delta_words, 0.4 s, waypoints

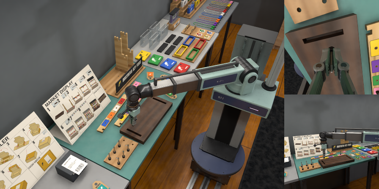R -48 1252 1098, 0 100 0, -72 0 69, 6. Base. Camera 2148, 0 68 73, 100 0 0

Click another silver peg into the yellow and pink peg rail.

R down 6 away 172 tipaway 0 close 6 B500500500
